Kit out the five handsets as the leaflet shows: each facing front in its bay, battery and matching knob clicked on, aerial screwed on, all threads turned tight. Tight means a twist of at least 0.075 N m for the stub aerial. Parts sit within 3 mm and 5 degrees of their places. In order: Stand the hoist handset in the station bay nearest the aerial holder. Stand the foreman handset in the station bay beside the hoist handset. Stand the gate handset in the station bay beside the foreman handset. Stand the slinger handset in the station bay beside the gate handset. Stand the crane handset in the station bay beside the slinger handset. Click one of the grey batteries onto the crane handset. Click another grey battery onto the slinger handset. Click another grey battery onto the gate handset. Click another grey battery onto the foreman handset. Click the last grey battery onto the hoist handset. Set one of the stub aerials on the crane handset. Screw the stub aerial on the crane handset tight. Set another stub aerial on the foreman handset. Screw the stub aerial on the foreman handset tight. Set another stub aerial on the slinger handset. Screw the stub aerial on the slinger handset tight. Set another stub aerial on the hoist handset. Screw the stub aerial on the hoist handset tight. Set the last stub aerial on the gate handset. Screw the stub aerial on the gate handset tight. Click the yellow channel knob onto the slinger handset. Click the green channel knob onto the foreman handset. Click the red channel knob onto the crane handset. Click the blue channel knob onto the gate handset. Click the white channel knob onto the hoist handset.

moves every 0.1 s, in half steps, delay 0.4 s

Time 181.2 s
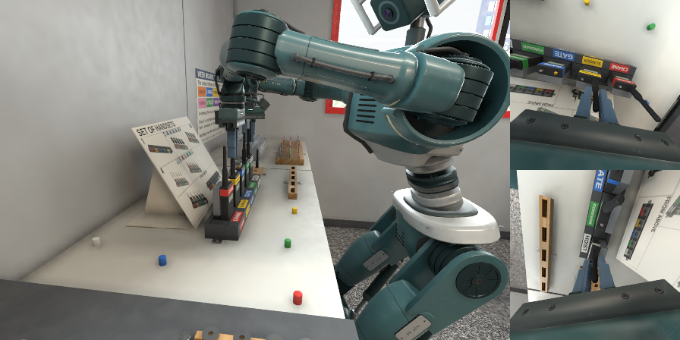C515 R496543501500600500410500456013e558496543 L485543434499600499497499400013e502485361

R500500500499382498500 L500500500500432500500
R500500500500390500500 L500500500500476500500
R500500500500432500500 L500500500
hold
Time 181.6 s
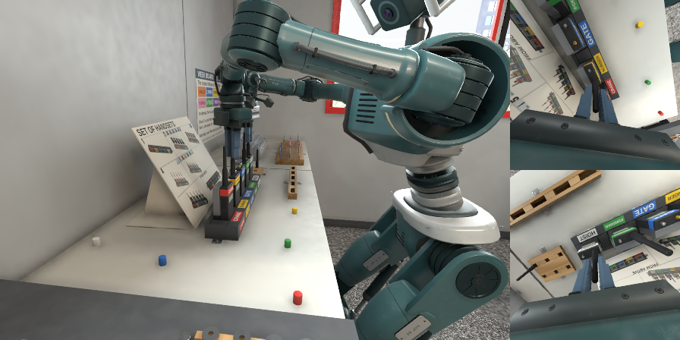C515 R496543501500600500479500402013e558496543 L485543433499600499575500434013e503481362

hold
hold
R500500500500550500486 L500500500500546500486
R500500500501600502500e503494501 L500500500500592500500
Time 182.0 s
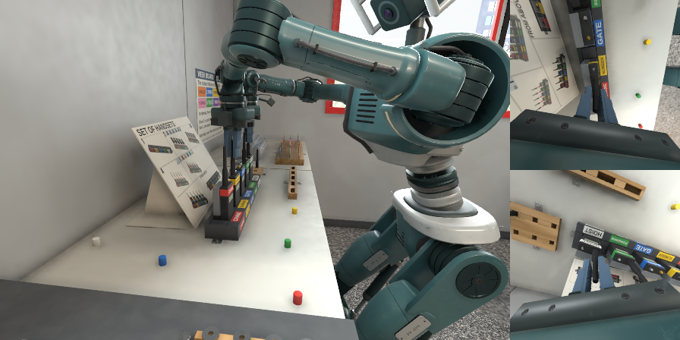C515 R496543501500600500541500409013e558497543 L485543433499600499587500451013e503480362

R500500500501616502500 L500500500500608500500
R500500500500616500500 L500500500500608500500e497510499
R500500500500618500500 L498500501500608500500
R500500500500618500500 L498500501500608500500
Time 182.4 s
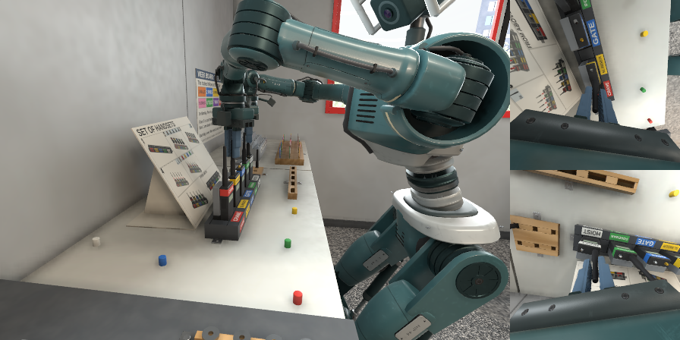C515 R496543501500600499516499401009e557497543 L485543434499600499573500431009e503481362

R500500500500618500500e500494500 L498500501502608499500e498510496
R500500500500618500500 L500500500503610501500
R500500500500618500500 L500500500501610502500
R501500502502618499500 L499500503501608502500
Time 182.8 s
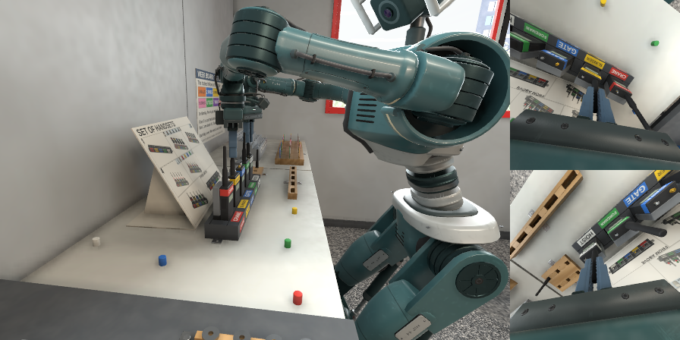C515 R496543501500600500434500425007e558496543 L485543433500600498499498400007e502483361

R501500502502618499500 L498500501502608499500e499506498
R500500500502616499500 L498500501502608499500
R500500500502616499500e503492501 L501500502503608501500
R500500500502618499500 L501500502501608502500
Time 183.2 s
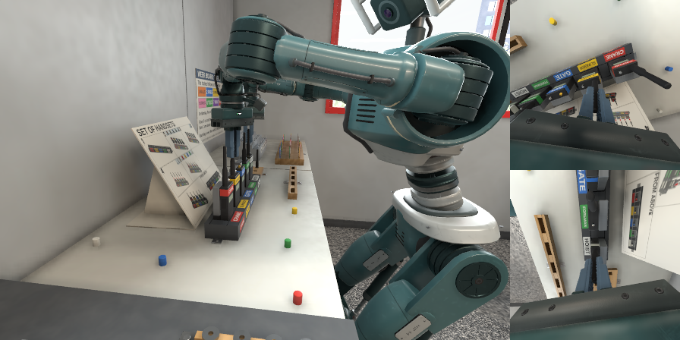C515 R496543501500600499400500506007e558496543 L485543433499600498425499434007e502486361

R501500502500618500500 L499500503503608501500e499506498
R501500502500618500500 L498500501503610501500
R500500500502618499500 L500500500503610501500
R500500500502618499500 L500500500501608502500e499506498
